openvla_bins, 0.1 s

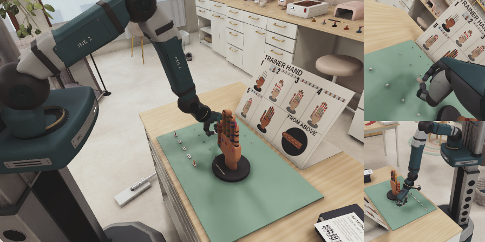R 139 55 1006, 11 80 58, 88 -36 32, 1, tips 18 34 107, 19 56 108, 7 44 67. Base. Camera 685, -12 -80 -58

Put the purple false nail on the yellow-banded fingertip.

126 117 120 128 127 126 0 128 128 128 128 128 128 128 128 128 128 128 128
